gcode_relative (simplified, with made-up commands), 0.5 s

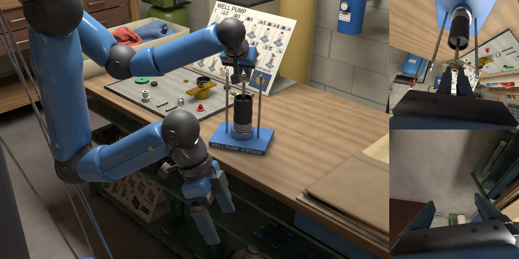R 293 -496 133, 24 -27 -93, 75 66 0, 94. L 636 -51 242, 50 45 -74, -67 74 0, 17. Base. Camera -105 -1170 794, 40 78 -49, 89 -46 -2

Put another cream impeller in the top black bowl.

T2 G91 G1 X-0.2 Y-1.8 Z-27.6 A0.0 B0.0 C0.0 S13.0
